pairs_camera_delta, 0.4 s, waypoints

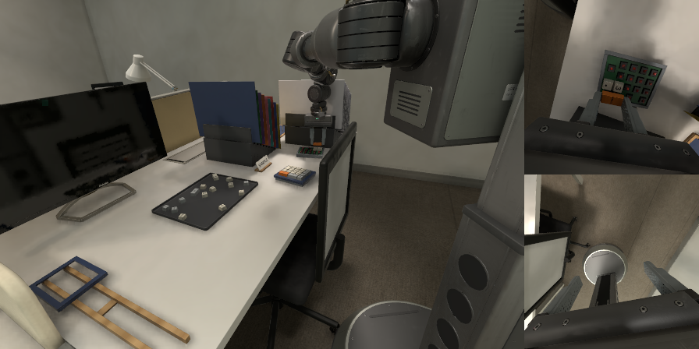R 598 -262 800, 6 90 44, 100 -9 4, 110. L 246 -146 1147, 6 90 43, -95 -7 29, 37. Camera 1184, -6 -90 -43

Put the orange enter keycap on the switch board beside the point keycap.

R: position x=+0 y=+1 z=+0 rotation rx=+0.0 ry=+0.0 rz=+0.0 | L: position x=+3 y=+0 z=+4 rotation rx=+0.2 ry=-0.1 rz=+0.1 grip=-3
